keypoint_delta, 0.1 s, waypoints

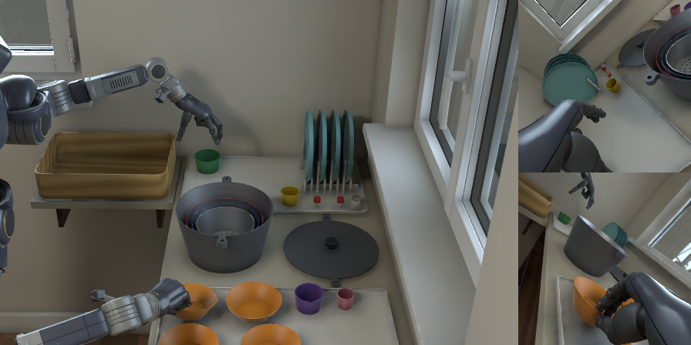R -188 1143 1286, 22 90 38, 45 -44 78, 0, tips 15 42 123, 24 52 125, 6 52 125, -10 41 60, -21 40 54. L -171 1015 1889, -1 100 0, -100 -1 8, 96, tips 15 10 124, 24 -104 125, 6 -104 125, -10 -40 66, -22 -39 59. Base. Camera 1206, 0 51 86, 100 -1 0

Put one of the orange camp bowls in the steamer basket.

R503437513501500498500500498t508543469i493475485m498476483r500501498l500501497 L500500500t500500500i500500500m500500500r500500500l500500499 B500500500
